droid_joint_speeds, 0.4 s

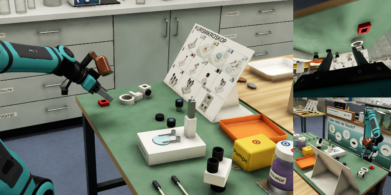R joints -24 -31 142 -48 45 75, 447 43 87, 66 -28 -69, 39 92 -1, 63. Camera -392 -940 685, 66 61 -43, 69 -73 1

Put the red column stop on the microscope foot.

[-0.30, 0.24, -0.05, -0.17, 0.05, 0.39, 0.43]
